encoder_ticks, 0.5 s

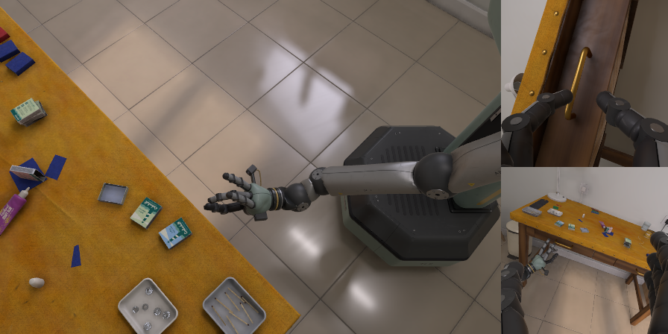R joints 7 54 35 138 -65 15 156, 469 -222 423, 60 78 -18, 77 -51 37, 126, tips 0 -75 145, 23 74 147, 0 74 147, -23 74 147. L joints 19 -4 -17 40 41 44 23, 710 221 3, 92 19 33, 33 5 -94, 24, tips 0 22 145, 23 -103 129, 0 -20 146, -23 -103 129. Torso joints 535. Camera 600 525 841, 2 -43 -90, -100 -1 -2
2125,2658,2452,3618,1309,2214,3825,126,0,-75,145,23,74,147,0,74,147,-23,74,147,2267,2005,1852,2502,2513,2546,2315,24,0,22,145,23,-103,129,0,-20,146,-23,-103,129,535

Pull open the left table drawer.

2125,2658,2452,3619,1309,2214,3825,126,0,-75,145,23,74,147,0,74,147,-23,74,147,2311,2011,1857,2485,2491,2522,2306,18,0,20,144,23,-102,130,0,-17,146,-23,-102,130,535
